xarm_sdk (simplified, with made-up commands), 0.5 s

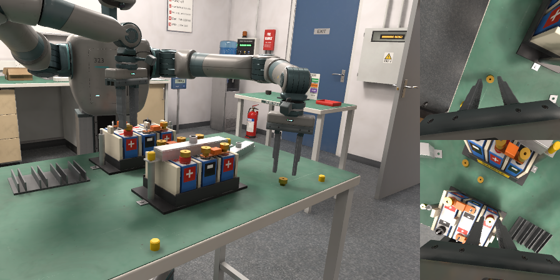R 441 -30 148, 0 1 -100, 50 -87 -1, 35. L 736 355 51, 0 0 -100, -71 -70 0, 44. Base. Camera 1440 -287 378, -85 46 -26, 47 88 5
right.set_servo_cartesian([441.1, -30.3, 147.8, -179.7, -0.3, 29.9])
right.set_gripper_position(230)
left.set_servo_cartesian([736.1, 355.4, 51.2, 179.8, -0.1, -45.3])
left.set_gripper_position(295)
base.move(0.0, 0.0, 0.0)

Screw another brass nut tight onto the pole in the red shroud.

right.set_servo_cartesian([440.6, -30.0, 147.5, -179.8, -0.7, 83.1])
left.set_servo_cartesian([736.2, 355.3, 50.9, 179.8, -0.1, -45.3])
